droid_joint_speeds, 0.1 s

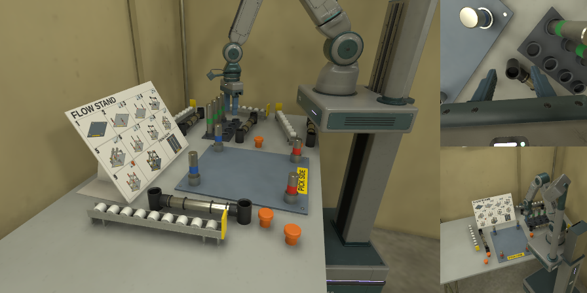R joints 5 34 5 125 -7 21 -21, 464 -6 899, 1 0 -100, 45 -89 0, 54. Torso joints 590. Base. Camera 487 1030 1227, 2 -90 -43, -100 -2 0

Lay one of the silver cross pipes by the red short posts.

[0.79, 0.12, 0.17, 0.25, -0.69, -0.28, -1.23, 0.51, 0.000, 0.000, 0.000, 0.00]
